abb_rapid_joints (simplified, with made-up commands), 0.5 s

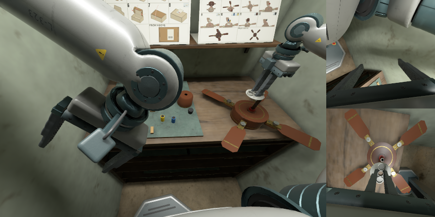R joints 98 80 -81 106 -85 106 126, 483 -543 201, 0 -1 -100, -99 16 0, 22. L joints 130 4 -96 136 -40 101 -79, 276 147 290, 2 71 -70, 30 67 68, 128. Torso joints 715. Base. Camera 133 -19 560, 67 -13 -73, -19 -98 0
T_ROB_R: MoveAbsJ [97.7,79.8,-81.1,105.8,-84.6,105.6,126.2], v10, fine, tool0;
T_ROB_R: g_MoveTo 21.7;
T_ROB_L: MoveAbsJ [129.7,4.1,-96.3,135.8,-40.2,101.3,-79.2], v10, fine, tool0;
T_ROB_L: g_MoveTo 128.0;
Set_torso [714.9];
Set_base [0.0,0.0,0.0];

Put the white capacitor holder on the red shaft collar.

T_ROB_R: MoveAbsJ [96.3,82.7,-81.0,102.1,-86.4,104.8,119.3], v80, fine, tool0;
T_ROB_R: g_MoveTo 0.0;
Set_base [-0.1,0.1,0.0];
